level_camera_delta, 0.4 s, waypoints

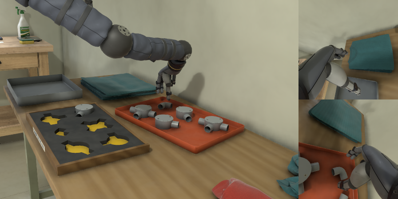R 75 366 1179, 0 100 0, -32 -1 95, 77, tips 15 1 124, 24 93 126, 6 93 125, -10 40 66, -21 39 60. L -267 97 1303, 0 100 0, -45 0 -89, 96, tips 15 12 123, 21 -106 124, 4 -106 125, -13 -107 122, -28 -104 102. Base. Camera 433, 1 32 95, 100 -4 0

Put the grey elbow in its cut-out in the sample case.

R506505501500501499501t500500500i500500500m500500500r500500500l500500500 L500500499 B500500500
